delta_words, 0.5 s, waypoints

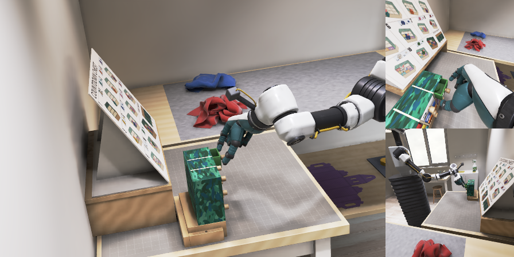R 6 618 1258, -54 84 -7, -16 -2 99, 38, tips 14 10 124, 15 83 125, 6 44 73, -10 41 63, -21 38 58. Base. Camera 772, -5 40 92, 99 11 0

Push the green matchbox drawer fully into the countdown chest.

R right 16 down 2 away 11 tipright 5 close 10t501507500i501493500m500500500r500500503l501500501 B500500500
